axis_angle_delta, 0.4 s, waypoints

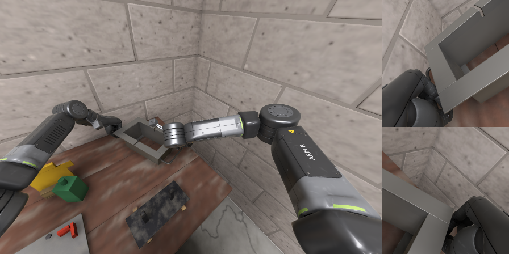R 567 -160 53, 13 11 -99, 63 -77 0, 0, tips 16 44 122, 17 51 123, 7 45 63, -10 42 56, -22 42 51. L 729 108 52, 0 0 -100, -63 77 0, 0, tips 14 -43 123, 17 -50 124, 6 -44 65, -10 -41 58, -21 -41 52. Base. Camera 188 -34 526, 69 -32 -65, -36 -93 8

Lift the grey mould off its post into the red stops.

right position: 0.0 0.0 5.2; rotation: -0.02 -0.99 0.15 0.2; thumb: 0.5 2.9 -1.7; index: 0.7 -2.9 -1.8; middle: 0.0 -0.1 0.0; ring: 0.0 0.1 -0.1; little: 0.0 0.0 0.0
left position: 0.0 0.1 5.3; rotation: -0.58 -0.59 -0.56 0.1; thumb: 0.6 -3.4 -2.0; index: 0.7 3.3 -2.1; middle: 0.0 0.0 -0.2; ring: -0.1 -0.1 -0.1; little: 0.0 -0.1 -0.1
base: 0.0 0.0 0.0
